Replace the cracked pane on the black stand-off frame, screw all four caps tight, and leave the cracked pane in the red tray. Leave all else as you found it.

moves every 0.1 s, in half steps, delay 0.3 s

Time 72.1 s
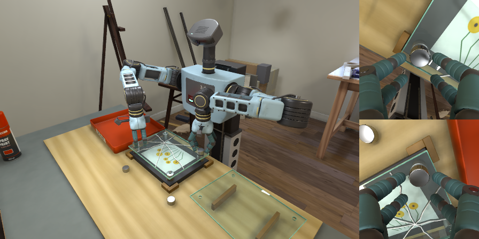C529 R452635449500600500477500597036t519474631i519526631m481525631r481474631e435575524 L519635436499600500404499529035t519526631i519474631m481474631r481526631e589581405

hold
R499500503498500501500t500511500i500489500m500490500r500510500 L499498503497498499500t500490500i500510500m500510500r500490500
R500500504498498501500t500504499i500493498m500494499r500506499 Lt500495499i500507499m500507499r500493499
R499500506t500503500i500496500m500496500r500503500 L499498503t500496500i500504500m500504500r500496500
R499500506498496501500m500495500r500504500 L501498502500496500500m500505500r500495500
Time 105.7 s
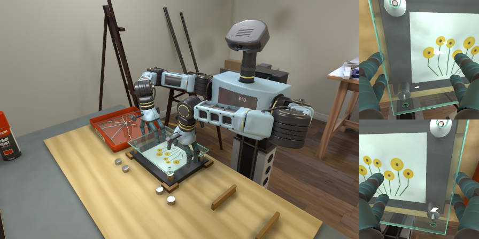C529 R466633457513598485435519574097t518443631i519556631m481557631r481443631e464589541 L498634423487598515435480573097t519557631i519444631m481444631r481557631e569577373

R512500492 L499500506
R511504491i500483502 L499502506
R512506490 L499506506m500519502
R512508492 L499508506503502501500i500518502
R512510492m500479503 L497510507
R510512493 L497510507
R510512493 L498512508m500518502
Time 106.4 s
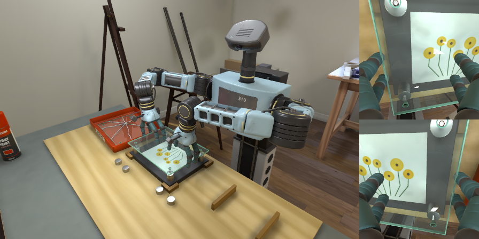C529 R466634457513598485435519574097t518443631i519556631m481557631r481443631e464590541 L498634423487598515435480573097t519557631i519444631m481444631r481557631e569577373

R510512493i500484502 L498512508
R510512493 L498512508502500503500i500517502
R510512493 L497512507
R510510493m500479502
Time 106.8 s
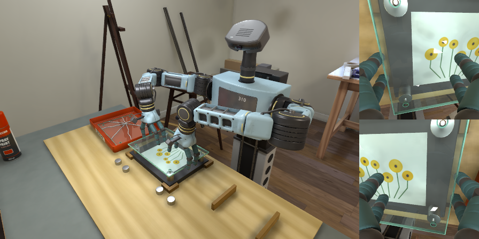C529 R467636457513598485435519574097t518443631i519556631m481557631r481443631e464590541 L498636422487598515435481574097t519557631i519444631m481444631r481557631e569578373

L497506507i500517502m500517502
hold
hold
Li500516502
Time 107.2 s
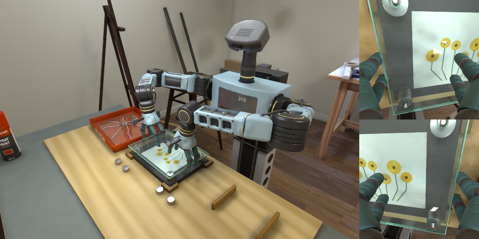C529 R467638457513598485435519574098t518443631i519557631m481557631r481443631e464591541 L498638422487598515435480574097t519557631i519444631m481444631r481557631e569579372

Ri500485502 Lm500517502
Rt500494500i500490504m500485504r500494500 Lt500505500i500511503m500511503r500505500
R506500498t500491500i500495505m500490505r500491500 L502500503t500509501i500506505m500506505r500509500
R502502503i500497505m500492506 L508500497i500504505m500504505
R498502508i500498503m500492504 L510500493t500504500i500504504m500504504
R497504509i500499501m500495503 L511502491i500503502m500503502
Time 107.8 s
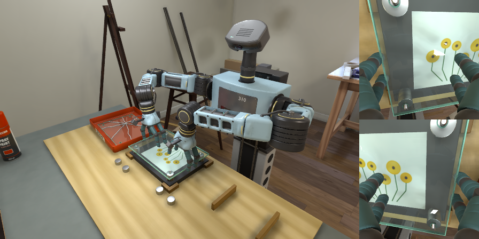C529 R467638457512598486435519574099t518442631i519557631m481557631r481442631e464591541 L498639422487598515435480574099t519558631i519443631m481443631r481558631e569579372

R495500508i500502500m500498501 L508500490i500500501m500500501
R495498508i500507497m500501500 L509498492i500497499m500497499
R497494507i500509497m500507498 L510496493i500492497m500492497
R499492506i500507496m500511496 L508492495i500492496m500492496
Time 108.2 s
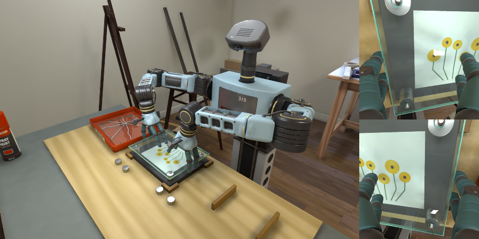C529 R466639458513598485435520574107t518434631i519557635m481555635r481434631e464591542 L499638422486598515436479574106t519566631i519443635m481443635r481566631e570580372

R500482504m500510496 L507484496m500493497
R502472503 L503472498i500496498m500496498
R501454502 L503454498
R503442501i500501500m500502499 L504442500
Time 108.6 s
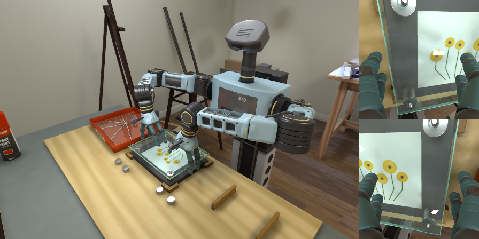C529 R465638459513598485435520574112t518434631i519564632m481559634r481434631e465591543 L500638421486598516436479574111t519566631i519438633m481438633r481566631e572580371

R503452501 L504452500
hold
L503488501
hold
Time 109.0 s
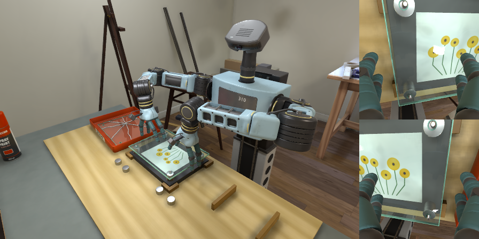C529 R465632459513598484435520574112t518434631i519566631m481565632r481434631e465590543 L500632420486598516436479574111t519566631i519434631m481434631r481566631e572577371

R503498501
hold
R498496489t501513500i500488500m500488500r500512500 L497494492502478496500t500488500i500512500m500512500r500488500e499488506
R484490472502500503500e489488464 L486488475504436488500
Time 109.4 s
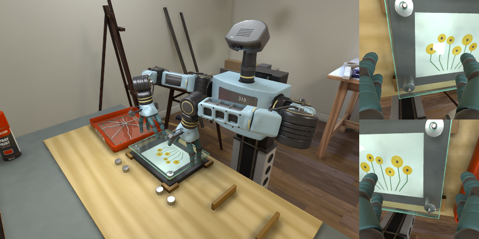C529 R465629459513598485435520574112t518434631i519566631m481566631r481434631e465589543 L500629420486598516436479573111t519566631i519434631m481434631r481566631e573576371

R474488457505500504500t500512500i500489500m500489500r500511500e484482446 L477486460507398481500t500489500i500511500m500511500r500489500
R470490450506500506500t500511499i500489499m500490499r500510499e484480439 L470488453509376477500t500489499i500510499m500510499r500490499
R470494450507500507500t500512500i500489500m500490500r500511500 L468492451509366477500t500489500i500510500m500510500r500489500
R471496452507500507500t500511500i500489500m500489500r500511500 L467496450507362478500t500489500i500511500m500510500r500489500
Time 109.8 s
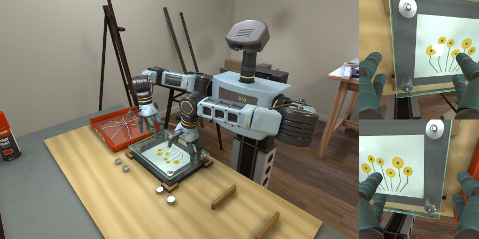C529 R464628458513598485435520574099t519444631i519558632m481558632r481442632e464589541 L499628419487598515427480565098t519557632i519442632m481442632r481558632e572575372

R471496452507500507500t500506500i500495500m500490500r500510500 L469496449506362480500t500495500i500510500m500510500r500490500
R471498452505500508500t500503500i500495500m500496500r500504500 L469496444504360481500t500496500i500504500m500504500r500496500
R471498452505500508500i500495500m500496500r500504500 L470498439502360482500i500504500m500504500r500496500
R471498452504500507500t500504500i500495500m500497500r500504500 L472500435502360484500t500497500i500503500m500503500r500496500
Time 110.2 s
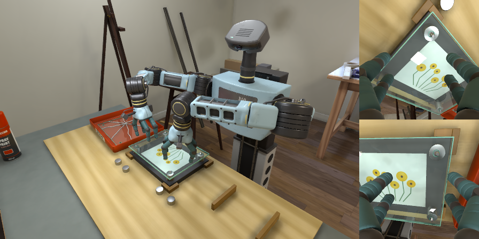C529 R459627450510599489435515574073t519457631i519546631m481547631r481454631e462586531 L494627411490599512400490500074t519544631i519453631m481453632r481547631e570571375

R471498452506500506500t500510499i500487499m500487499r500513499 L474500431500360486500t500491499i500513499m500512499r500487499
R471498452507500507500t500503500i500496500m500496500r500504500 L479500430499360487500t500497500i500504500m500504500r500495500
R471498452507500507500t500497501i500501500m500501500r500498500 L484500427500360488500t500502500i500499500m500499500r500502500
R471500452505500508500t500494501i500505500m500505500 L488500427498360489500e480496520
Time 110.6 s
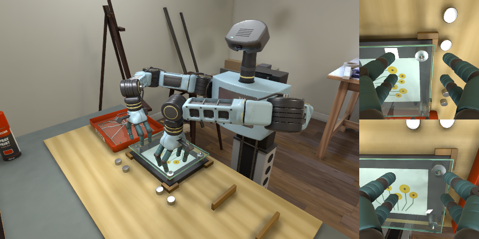C529 R453627442507599493434510575064t519460631i519541631m481541631r481460631e461584521 L488627401494599508429501429065t519540631i519459631m481459632r481541631e566569378

R470508450505500508500t500496500 L492508422496360491500t500503500e480498520
R469520449505500508500 L494520421495360492500
R473546455 L497544433494384494500
R482574469503500505500 L498572453496426498500
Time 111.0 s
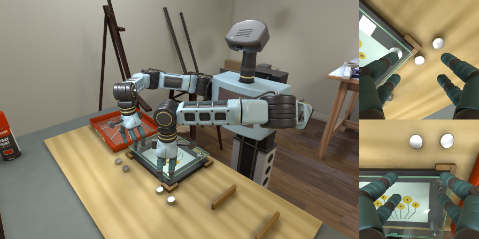C529 R448627434504600497434505575060t519462631i519538631m481538631r481463631e461583510 L485627390497600504500504400060t519539631i519462631m481462631r481538631e563569381

R492576484 L502578477497464499500
R498554497 L502554492
R501526502
hold
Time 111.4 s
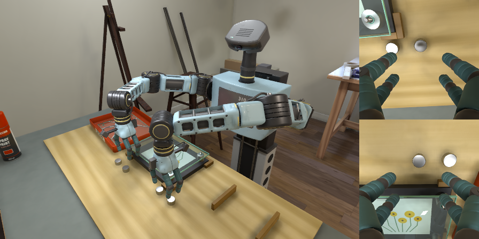C529 R443633427501600500434501575063t519460631i519539631m481539631r481461631e463585501 L484633378500600501562500421062t519540631i519461631m481461631r481540631e560570383

hold
hold
hold
hold
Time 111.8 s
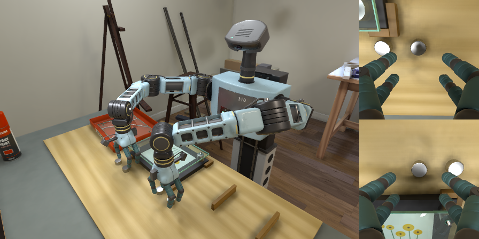C529 R443640426500600500434500575063t519460631i519539631m481539631r481461631e463588500 L484640377500600500566500425062t519540631i519461631m481461631r481540631e560573382

hold
R501498502 L502498503
hold
hold
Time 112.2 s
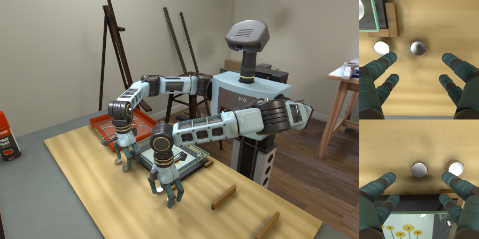C529 R443640426500600500434500575063t519460631i519539631m481539631r481461631e463588500 L484640377500600500566500425062t519540631i519461631m481461631r481540631e560573382

hold
R504516502t500506500i500494500m500494500r500506500 L502516503t500494500i500506500m500506500r500494500
R505530504t500512500i500488500m500488500r500512500 L503532505t500488500i500512500m500512500r500488500
R505538504t500512500i500488500m500488500 L505540504t500488500r500488500
R505538504t500502500i500496500m500496500r500504500 L505538504t500498499i500503499m500503499r500497499
R504532502t500508498i500487497m500487497r500513497 L504532502t500492498i500512497m500512497r500488497
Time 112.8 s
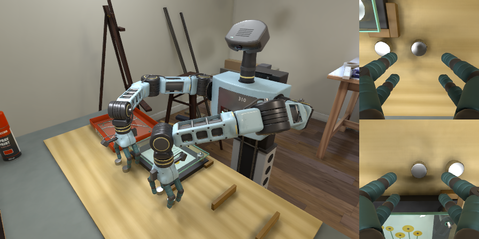C529 R442641426500600500434500575058t519463631i519537631m481537631r481463631e463588500 L483641377500600500566500425057t519537631i519463631m481463631r481538631e560573382

R504528502t500503499i500496499m500495499r500505499 L503528501t500497500i500505499m500505499r500496499
R503518501t500510498i500487497m500486497r500514497 L503520501t500490499i500514497m500514497r500486497
R503510501t500501500i500498500m500497500r500503500 L503510501t500502501i500499501m500499501r500502501
Rt500499501i500503501m500504501r500496501 Lt500501500i500497501r500502501
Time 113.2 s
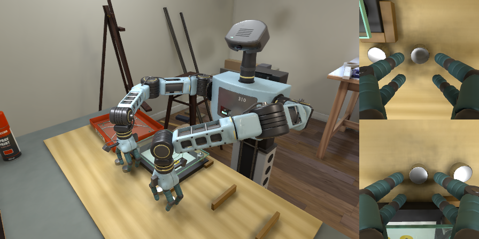C529 R443647426500600500434500575036t519473630i519525630m481525630r481475631e462590501 L484647378500600500566500425036t519527630i519474630m481474630r481526630e559576382

Ri500506502m500507502 Lt500503501i500494502r500505502
hold
hold
R503498501500498500500t500510500i500490500m500495500r500509500 Lt500490500i500505500m500510500r500490500
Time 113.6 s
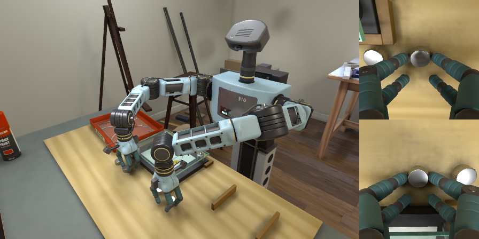C529 R443649426500600500434500575031t519476630i519523630m481522630r481478630e462592501 L483649378500600500566500425032t519525630i519477630m481476630r481524630e559577381

Rm500495500r500510500 L504498500500498500500m500510500
Rt500505500i500495500m500495500r500505500 Lt500495500m500505500r500495500
R504498502500498500500t500498500i500501500m500495500r500505500 Li500501500m500502500r500498500
Rm500495500 Lt500497499i500507498m500503499r500496499
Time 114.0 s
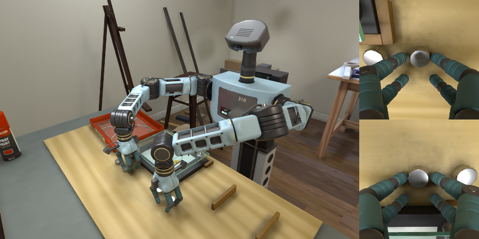C529 R443649426500600500434500575027t519479631i519522631m481523631r481478631e462592501 L484649378500600500566500425029t519521631i519476631m481479631r481522631e559577381

Rt500502500i500497499m500499500r500501500 Lt500493498i500512497m500509497r500491497
R503498501500502500500t500506498i500491497m500495498r500505498 Lt500491497i500514496m500511496r500489496
R503492501t500510497i500486496m500491496r500509496 L503492501500502500500
R503468501i500486496m500490496r500510496 L503468501t500490497i500513496m500506498r500494498
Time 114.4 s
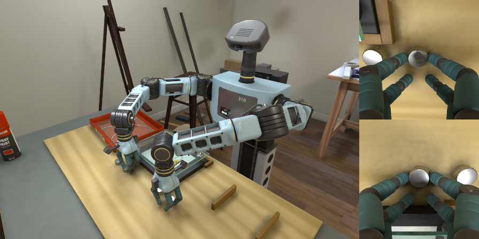C529 R443649426500600500433500574027t519479631i519522631m481518631r481484631e462592501 L484649378500600500567500426025t519519631i519478631m481484631r481516631e559577381

R503442501 L501442502
R504422502i500486496 L504422502t500491497
R505414504500494500500t500509498 L505414504
R505410511500466500500 L504412507500496500500
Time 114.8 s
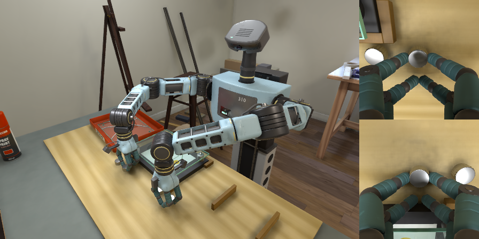C529 R443647426500600500434500575023t519481631i519520631m481510628r481492628e462591501 L484647378500600500566500425022t519518631i519479631m481493627r481507627e559576381

R510414527500434500500e502464518 L503420512500494500500
R528436558500408500500e495472558 L504440524500492500500
R546460589500396500500 L502460537500490500500
R562482610500392500500 L502478547500490500500
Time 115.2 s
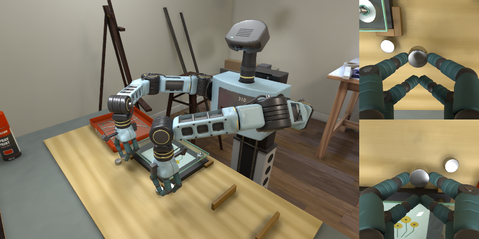C529 R443634427500600500427500568023t519481631i519520631m481508627r481493627e463586501 L484634378500600500567500426022t519518631i519479631m481493628r481507628e560571383

R568492620502390499500 L501488549500490500500
R573498620502390499500 L503496548500490500500
R573500617502388499500 L503500546502490499500
R576500613502390499500 L503500546502490499500
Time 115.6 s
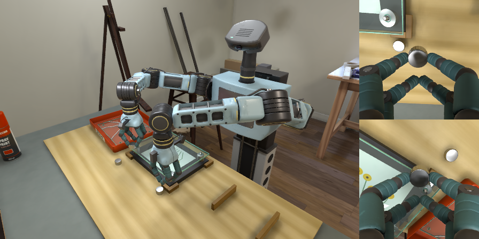C529 R450627441499600499402499518023t519481631i519520631m481508627r481493627e461583514 L483627384500600500571500429022t519518631i519479631m481493628r481507628e561567385

R577500612502390499500 L502498547501490502500
R578500609503390498500 L503500548501490502500
R576502603503388498500 L503502548501490502500
R561514580503388498500 L503514541500492500500
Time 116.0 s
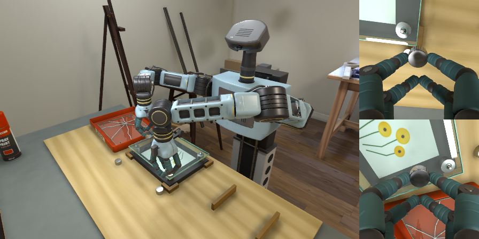C529 R461627459499600499409499458023t519481631i519520631m481508627r481493627e462586533 L483627391500600500575500433022t519518631i519479631m481493628r481507628e560566386

R544526553502394499500 L503524531500492500500
R526526526502424499500 L503522519
L503514508
hold
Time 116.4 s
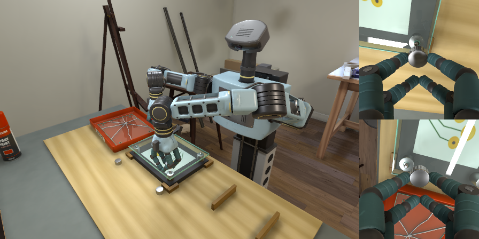C529 R471628475499600499451499413023t519481631i519520631m481508627r481493627e467589549 L483628399500600500578500437022t519518631i519479631m481493628r481507628e559564388

R506500501502494499500
hold
hold
hold
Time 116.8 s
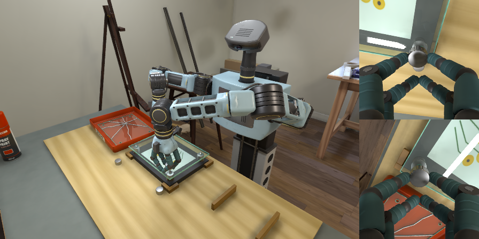C529 R473631477500600500474500403023t519481631i519520631m481508627r481493627e469591552 L483631400500600500579500439022t519518631i519479631m481493628r481507628e558565389

R503506498500490500500 L507506500500488500500
R504512495500478500500e499496498 L511514498500476500500
R506516494500468500500 L512516497500466500500
R505514492498466501500 L512516497500464500500
R504512495498474501500 L511512498500474500500
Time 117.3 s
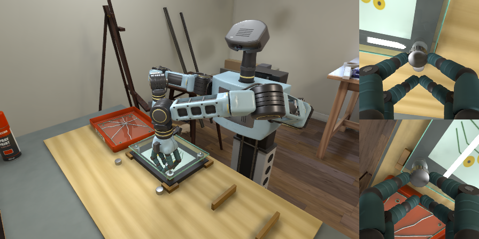C529 R473631477500600500476500403023t519481631i519520631m481508627r481493627e469591552 L483631400500600500580500440022t519518631i519479631m481493628r481507628e559565389

R503510498 L506510498
R503510501 L504510500
R503508501 L504510500
hold
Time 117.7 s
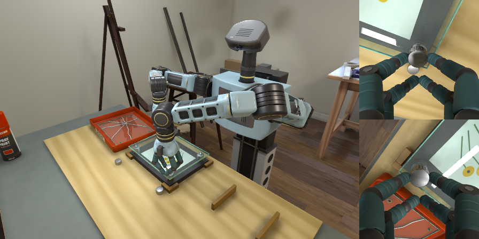C529 R474634476500600500493500400023t519481631i519520631m481508627r481493627e469591551 L484634400500600500589500455022t519518631i519479631m481493628r481507628e559565388

hold
hold
R503502501500508500500t500512495i500479491m500493497r500507497 L501502502500508500500t500488496i500521492m500508496r500492496
R504502502503518501500t500517493i500473488m500487494r500513494 L499502503500518500500t500484494i500527488m500513493r500487493
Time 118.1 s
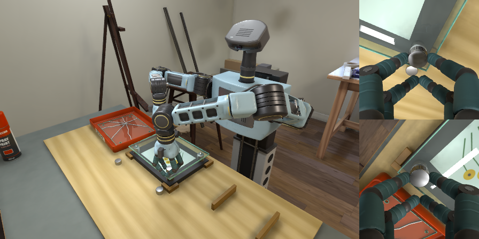C529 R474635476500600499495499400023t519481631i519520631m481508627r481493627e469591552 L485635400500600500590500457022t519517631i519479631m481493628r481507628e559565388

R504500507503538501500 L498502504500536500500i500528488m500514493r500487493
R504500509501558502500i500473488r500511494 L496502505500558500500t500482493r500487493
R509500513500592500500 L493500512500592500500m500513493
R511500517500620500500 L491500515501622502500
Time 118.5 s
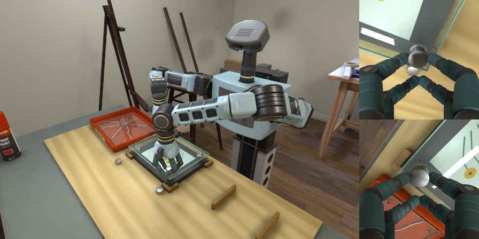C529 R474635476500600500490500401021t519482631i519520631m481507627r481495627e469591552 L484635400500600500588500452021t519517631i519479631m481494627r481506627e559565388

R516500518500640500500 L493502522500642500500
R520500516501650502500 L496502524500650500500e489518502
R525500513501654502500 L502502525500654500500
R526500507501654502500 L507500526501656502500
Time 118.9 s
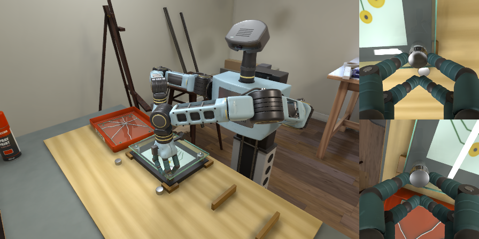C529 R474635478500600500442500419021t519482631i519519631m481507627r481495627e470592554 L482635401500600500553500415021t518517631i519479631m481495627r481506627e558568388

R527500501500654500500 L512502526501656502500
R527500497500654500500e498490494 L517502522501656502500
R526500493500654500500 L522502519498656501500
R523500488500656500500 L524502515498656501500
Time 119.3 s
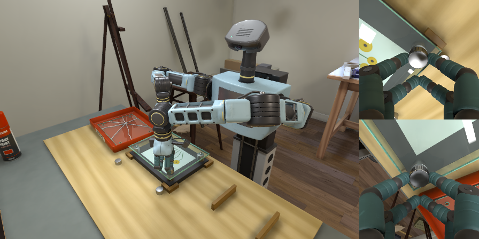C529 R478635480500600500401500490021t519482631i519519631m481507627r481495627e471592555 L482635405500600500472500404021t518517631i519480631m481495627r481506627e556571387

R521500484500656500500 L528502510500656500500
R516500480501656502500 L529502505500654500500
R512500478501654502500 L531502499500654500500
R506500477500654500500 L529502493500654500500e516512477
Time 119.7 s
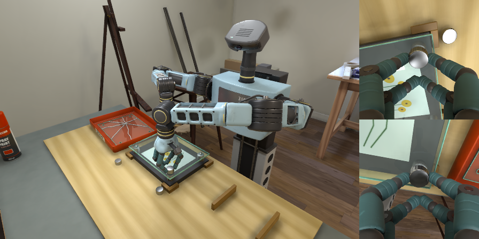C529 R481635479500600500427500569021t519482631i519519631m481507627r481495627e470591554 L484636408499600500409499459021t518518631i519480631m481495627r481506627e557573385

R502500477500654500500 L527502487500656500500
R498500478500656500500e489490476 L525502484500656500500
R491500479500656500500e491490479 L520502480499656498500
R488500482500656500500e494490483 L515502476499656498500
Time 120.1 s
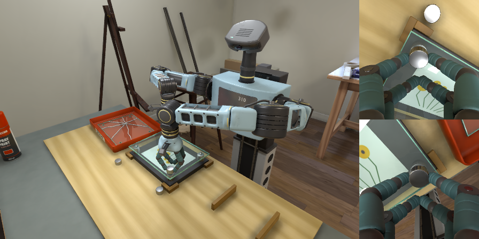C529 R483636475500600500504500600021t519481631i519519631m481507627r481495627e468590550 L488636408499600500409499542021t518518631i519480631m481495627r481506627e560575381

R484500486500654500500e496494486 L511502474499654498500
R482502490500654500500e497498492 L506502472500654500500
R480500494501654502500e498498497 L500502474500654500500
R478500500501654502500e500498504 L495502474500656500500
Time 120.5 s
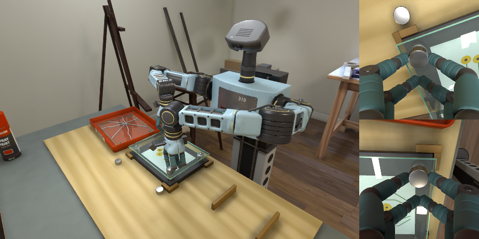C529 R481636472500600500579500561021t519481631i519518631m481507627r481495627e467588547 L491636406500600500473500596021t519518631i519480631m481495627r481506627e562578378

R480500506500656500500e504500507 L490502478498656501500
R480500510500656500500e506502513 L485502481498656501500
R484500515500656500500e508502516 L481502486498656501500
R488500518501646502500 L481502489498648501500
